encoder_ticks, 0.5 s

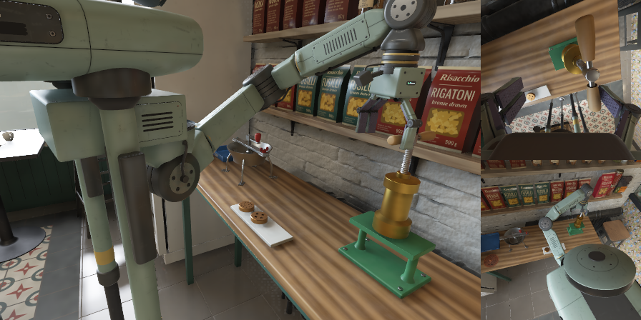R joints -10 115 65 88 64 113 123, 581 -302 303, 0 0 -100, -54 -84 0, 120. Torso joints 607. Base. Camera -16 -515 451, 63 70 -34, 75 -66 2
1938,3359,2789,3048,2771,3339,3449,120,607,0,0,2048

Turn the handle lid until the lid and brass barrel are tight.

1906,3342,2812,2954,2824,3361,3591,119,608,0,0,2048
